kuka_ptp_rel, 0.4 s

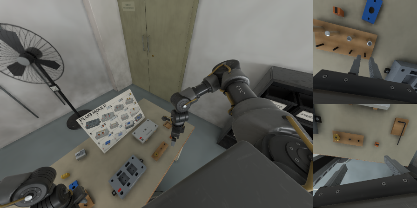R joints 92 44 -124 125 -61 -18 -60, 380 -299 147, 0 0 -100, 72 -69 0, 110. L joints 76 39 -126 127 -58 -33 15, 312 275 72, -1 0 -100, 41 -91 -1, 24. Torso joints 870. Base. Camera 124 -36 770, 65 -33 -69, -45 -89 0

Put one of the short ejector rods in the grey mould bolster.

R: PTP_REL {A1 -0.05, A2 -0.13, A3 0.00, A4 -0.09, A5 0.01, A6 0.00, A7 0.05}
L: PTP_REL {A1 -0.35, A2 0.36, A3 -0.03, A4 -0.02, A5 0.50, A6 -0.70, A7 -0.93}
